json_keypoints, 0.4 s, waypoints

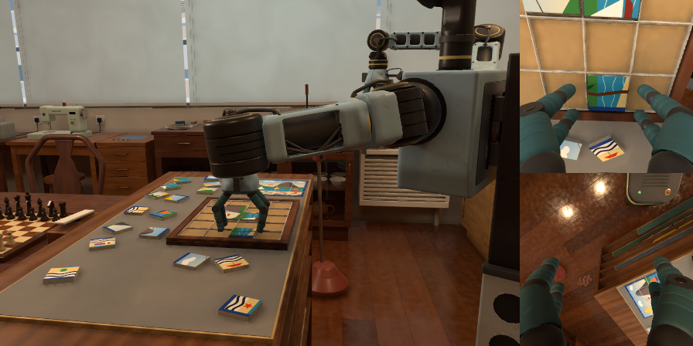R 412 -412 265, 0 0 -100, 0 100 0, 112, tips 19 -66 131, 19 66 131, -19 66 131, -19 -66 131. L 431 234 52, 0 0 -100, -85 -53 0, 74, tips 19 45 131, 19 -45 131, -19 -45 131, -19 45 131. Base. Camera -234 952 397, 63 -74 -22, -77 -64 -2
{"right": {"points": [412.5, -411.8, 385.2, 412.3, -477.4, 265.1, 412.2, -345.7, 265.3], "thumb": [18.6, -65.8, 131.2], "index": [18.6, 65.7, 131.2], "middle": [-18.6, 65.7, 131.2], "ring": [-18.6, -65.7, 131.2]}, "left": {"points": [431.0, 234.3, 171.9, 390.7, 209.4, 52.0, 470.7, 259.5, 51.9], "thumb": [18.9, 45.5, 130.5], "index": [18.6, -45.1, 131.0], "middle": [-18.6, -45.2, 131.1], "ring": [-18.6, 45.4, 130.8]}, "base": [0.0, 0.0, 0.000]}

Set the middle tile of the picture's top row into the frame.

{"right": {"points": [412.3, -411.6, 385.2, 412.3, -477.4, 265.1, 412.2, -345.7, 265.2]}, "left": {"points": [431.5, 302.6, 184.3, 409.1, 260.1, 64.4, 453.0, 345.3, 64.3], "thumb": [18.9, 45.8, 130.4], "index": [18.6, -46.0, 131.0], "middle": [-18.6, -45.7, 131.0], "ring": [-18.6, 46.5, 130.7]}, "base": [0.0, -0.1, 0.000]}
